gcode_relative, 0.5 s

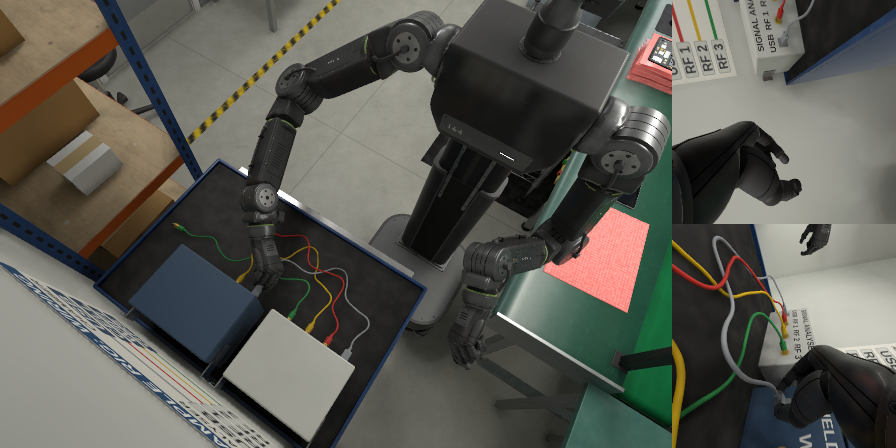R 574 -256 58, 68 3 -73, 24 94 26, 5, tips 5 26 103, 13 48 105, 6 38 53, -8 36 47, -18 35 43. L 465 208 135, 35 74 -57, -91 42 0, 13, tips 13 -21 104, 12 -57 106, 5 -36 62, -8 -33 56, -18 -33 49. Base. Camera 714 20 958, -37 -23 -90, -57 82 3

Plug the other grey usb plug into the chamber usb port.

T1 G91 G1 X0.8 Y-0.2 Z-0.5 A0.0 B0.0 C0.0 S0.0
T1 M100 (thumb) 0.1 8.8 -4.1
T1 M100 (index) 1.1 -6.0 -3.8
T2 G91 G1 X0.0 Y0.0 Z0.0 A0.0 B0.0 C0.0 S12.6
